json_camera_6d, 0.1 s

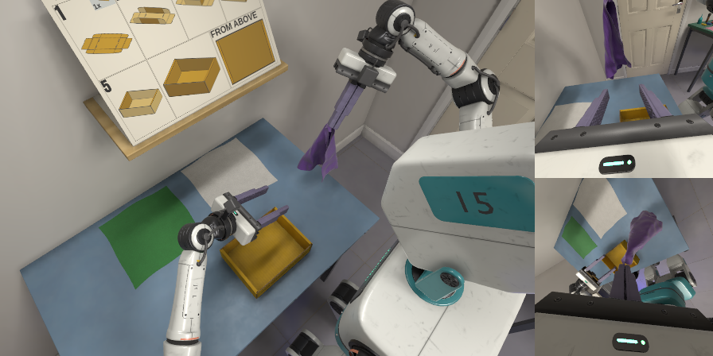R 169 -140 809, -36 74 57, 93 31 20, 1. L 17 60 878, 67 -26 70, 66 63 -39, 71. Base. Camera 969, 2 -54 -84
{"right": {"position": [0.169, -0.140, 0.809], "rotation": [0.024, -0.599, 0.800, 0.931, 0.306, 0.201], "gripper": 0.001}, "left": {"position": [0.017, 0.060, 0.878], "rotation": [0.339, -0.727, -0.597, 0.665, 0.634, -0.395], "gripper": 0.071}, "base": [0.000, 0.000, 0.000]}

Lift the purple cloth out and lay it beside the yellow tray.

{"right": {"position": [0.169, -0.140, 0.809], "rotation": [0.025, -0.599, 0.800, 0.931, 0.306, 0.200], "gripper": 0.001}, "left": {"position": [0.017, 0.060, 0.878], "rotation": [0.338, -0.728, -0.596, 0.666, 0.633, -0.396], "gripper": 0.071}, "base": [0.000, 0.000, 0.000]}
